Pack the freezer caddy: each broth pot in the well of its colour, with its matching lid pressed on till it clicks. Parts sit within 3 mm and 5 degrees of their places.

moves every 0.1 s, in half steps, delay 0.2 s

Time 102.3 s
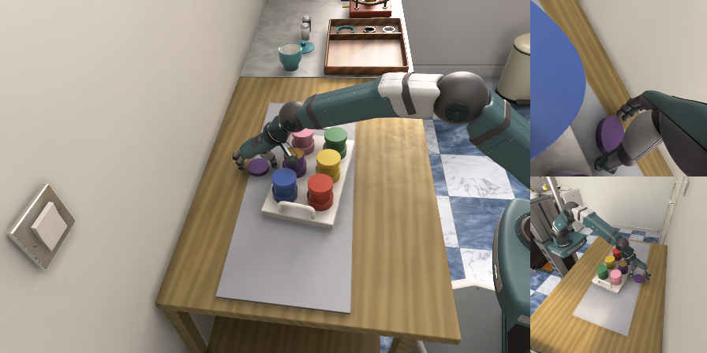C546 R475696448501596528400500504077t515501625i521593625m504593625e581616403

hold
Rt500510500i500488500m500488500
hold
Rt500509500i500489500m500488500
Rt500508500m500495500
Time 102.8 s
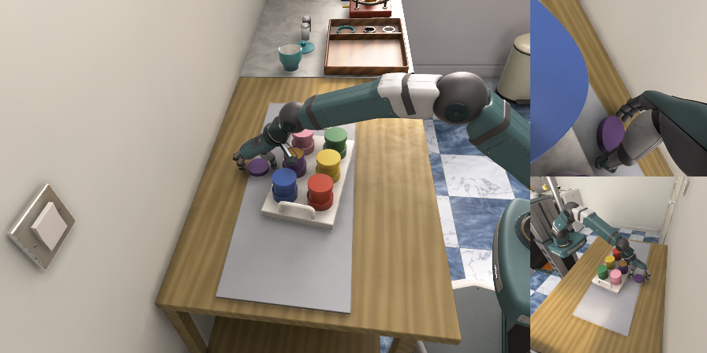C546 R475696448501596528400500504066t515506625i521586626m504587625e581616403

Rt500499500i500499500m501500500
Rt500505500i500496500m500499500
Rt500511499i500493499m500497499
Rt501514499i500491499m500496499
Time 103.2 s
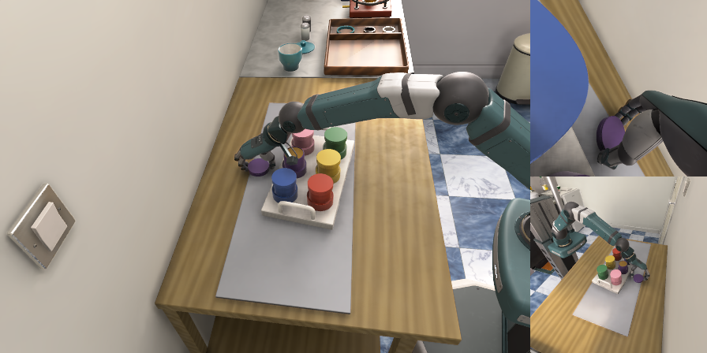C546 R475696448501596528400500504059t515508625i521582626m504582625e581616403

R500492500t501515499i500490499m500494499
R501480499m500493499
R504460499i499490499
R506436497m500494499
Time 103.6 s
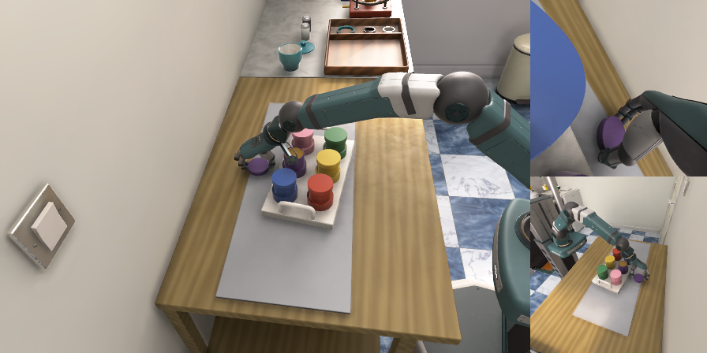C546 R475695448501596528400500504057t515510625i522581625m504581625e581616403

R514418495
R527410491
R547422484500502500500
R569444478
